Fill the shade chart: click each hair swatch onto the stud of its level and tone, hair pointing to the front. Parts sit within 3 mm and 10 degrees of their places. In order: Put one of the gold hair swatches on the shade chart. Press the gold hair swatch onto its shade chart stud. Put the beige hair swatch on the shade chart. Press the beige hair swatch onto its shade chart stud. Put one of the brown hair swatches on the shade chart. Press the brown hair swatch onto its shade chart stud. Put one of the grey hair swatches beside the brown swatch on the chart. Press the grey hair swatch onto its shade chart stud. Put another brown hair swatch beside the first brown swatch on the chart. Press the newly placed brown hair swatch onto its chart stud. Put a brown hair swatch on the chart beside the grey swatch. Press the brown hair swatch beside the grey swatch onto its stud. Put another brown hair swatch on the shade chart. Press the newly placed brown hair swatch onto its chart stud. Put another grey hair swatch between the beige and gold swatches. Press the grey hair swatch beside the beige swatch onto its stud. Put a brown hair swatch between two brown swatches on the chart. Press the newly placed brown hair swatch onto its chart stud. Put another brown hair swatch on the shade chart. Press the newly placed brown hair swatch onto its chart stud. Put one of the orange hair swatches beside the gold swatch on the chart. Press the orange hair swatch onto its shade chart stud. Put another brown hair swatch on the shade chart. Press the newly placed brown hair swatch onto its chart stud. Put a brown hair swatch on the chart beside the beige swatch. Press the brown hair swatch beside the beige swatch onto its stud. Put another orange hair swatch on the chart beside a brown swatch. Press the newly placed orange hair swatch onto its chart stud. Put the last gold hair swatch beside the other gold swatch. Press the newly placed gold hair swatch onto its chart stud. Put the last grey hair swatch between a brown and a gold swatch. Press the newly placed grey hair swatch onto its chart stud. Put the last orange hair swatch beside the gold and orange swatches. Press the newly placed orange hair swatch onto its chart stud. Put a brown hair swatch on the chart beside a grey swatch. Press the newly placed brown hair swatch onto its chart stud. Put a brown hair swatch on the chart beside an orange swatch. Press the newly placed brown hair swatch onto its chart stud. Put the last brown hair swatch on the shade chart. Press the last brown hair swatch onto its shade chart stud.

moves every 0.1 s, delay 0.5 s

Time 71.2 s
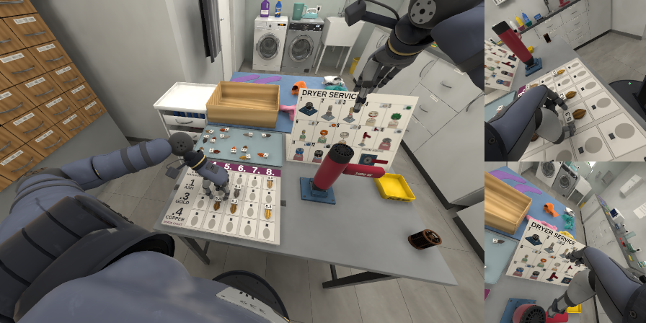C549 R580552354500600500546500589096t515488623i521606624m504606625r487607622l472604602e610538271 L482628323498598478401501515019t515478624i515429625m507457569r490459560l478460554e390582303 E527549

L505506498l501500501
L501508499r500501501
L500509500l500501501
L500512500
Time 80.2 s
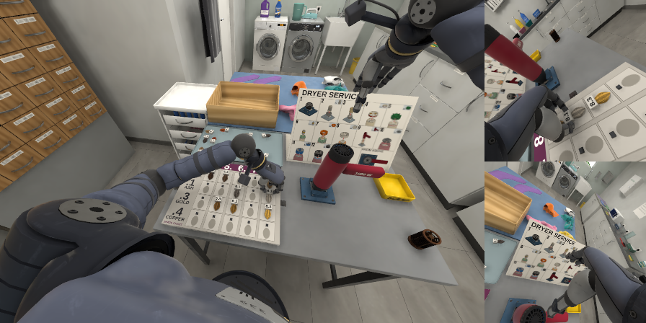C549 R580552354500600500546500589096t515488623i521606624m504606625r487607622l472604602e610538271 L529631330500600499401500517011t515472624i515437625m507455563r490457556l478459551e432606321 E527549

L501487500m500501507r500501504l500501503
L503489499500500499500i500498501m500502507r500502507l501503504
L508494498500500497500m499500506r500501506l501501506
L511498497500500495500t500501501m499500505r500500504l500500504
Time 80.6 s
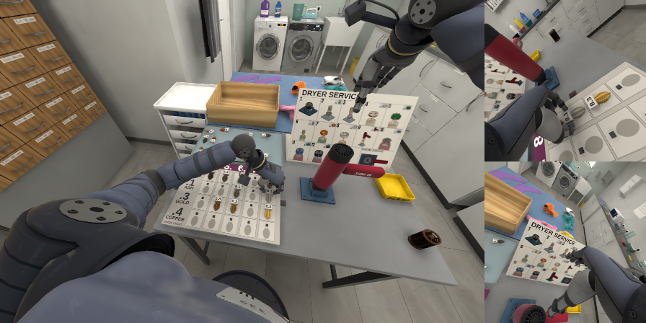C549 R580552354500600500546500589096t515488623i521606624m504606625r487607622l472604602e610538271 L529631330500600499401500517015t515475624i515434625m507455563r490457556l478459551e432606321 E527549

L510502497500500495500r500500502l500500503
L508504498500500497500r500500502l500500502
L504506499500500498500
L501509499r500500502
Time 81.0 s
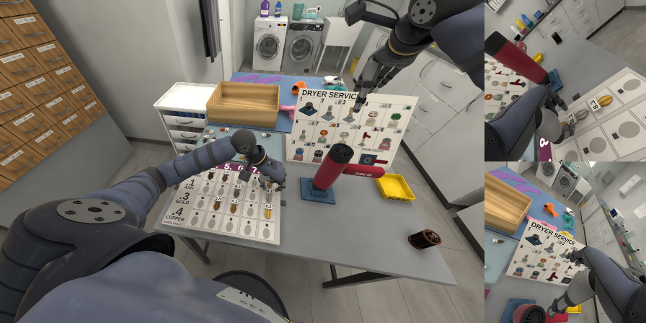C549 R580552354500600500546500589096t515488623i521606624m504606625r487607622l472604602e610538271 L530626330500600499401501517017t515476624i515431625m507457569r490459560l478460554e433605323 E527549

L500511500r500501501l501500501
L500515500t500499500
L500518500
L500520500
